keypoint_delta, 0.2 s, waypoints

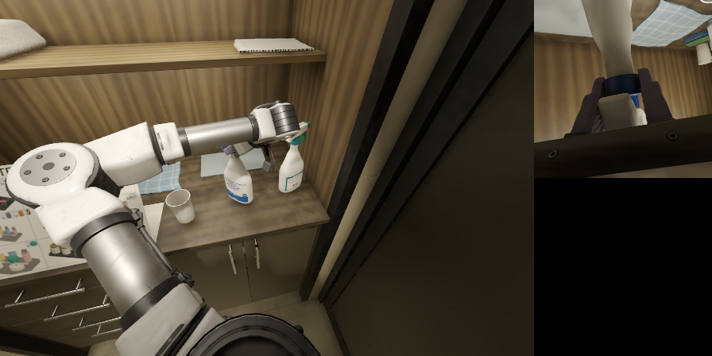R -103 330 505, -61 62 50, -63 1 -78, 32. Base. Camera 648, 0 67 74, 100 0 0

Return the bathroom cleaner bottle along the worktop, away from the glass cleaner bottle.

R472498524471500473492500476 B500500500
